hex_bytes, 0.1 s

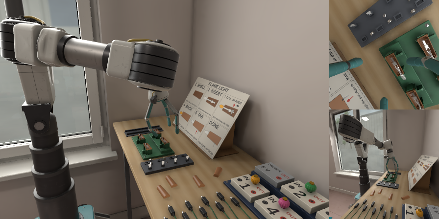R 14 391 863, 24 97 3, -75 16 65, 92, tips 0 -52 200, 46 27 200, -46 27 200. Base. Camera 492, 0 33 95, 100 0 0

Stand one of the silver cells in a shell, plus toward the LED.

81F7A981C7F684687197B80083D7A67D77ED7DA8297E87E6800800800
